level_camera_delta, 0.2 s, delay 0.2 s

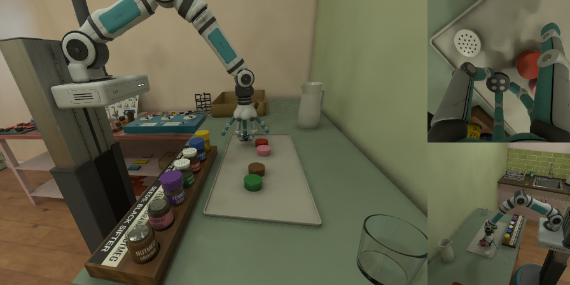R 114 339 820, 0 100 0, -8 0 -100, 41, tips 0 -27 146, 102 -33 138, 16 23 145, -17 24 146, -102 -33 138. Base. Camera 390, -4 40 92, 100 9 0

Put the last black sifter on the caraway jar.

R480418463500495500485t500517492i491503505m492489494r509485493l511503506
